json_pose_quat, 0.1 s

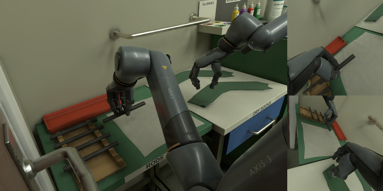R 455 -112 102, 0 -2 -100, 84 54 -1, 31, tips 17 23 123, 26 71 124, 6 71 125, -15 71 121. L 582 160 75, -1 1 -100, -98 18 1, 10, tips 17 -32 123, 24 -58 125, 6 -58 124, -13 -57 121. Camera 125 480 425, 66 -58 -48, -69 -72 -7
{"right": {"position": [0.455, -0.112, 0.102], "rotation": [0.005, 0.477, 0.879, -0.008], "gripper": 0.031, "thumb": [0.017, 0.023, 0.123], "index": [0.026, 0.071, 0.124], "middle": [0.006, 0.071, 0.125], "ring": [-0.015, 0.071, 0.121]}, "left": {"position": [0.582, 0.160, 0.075], "rotation": [0.001, 0.641, -0.767, -0.005], "gripper": 0.010, "thumb": [0.017, -0.032, 0.123], "index": [0.024, -0.058, 0.125], "middle": [0.006, -0.058, 0.124], "ring": [-0.013, -0.057, 0.121]}}

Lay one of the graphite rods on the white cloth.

{"right": {"position": [0.454, -0.112, 0.102], "index": [0.026, 0.070, 0.125]}, "left": {"position": [0.584, 0.113, 0.074], "rotation": [0.000, 0.641, -0.767, -0.003], "gripper": 0.000, "thumb": [0.018, -0.044, 0.120], "index": [0.024, -0.051, 0.122], "middle": [0.006, -0.055, 0.123], "ring": [-0.013, -0.055, 0.120]}}
